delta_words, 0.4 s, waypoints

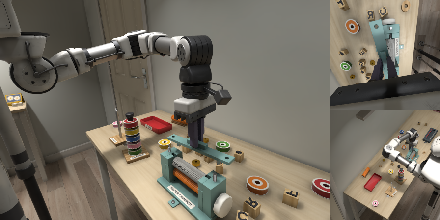R 65 230 414, 0 100 -1, -72 -1 -69, 13. Base. Camera 389, -2 32 95, 100 8 0

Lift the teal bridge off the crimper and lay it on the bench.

R right 88 down 23 away 30 ccw 30 close 13 B500500500
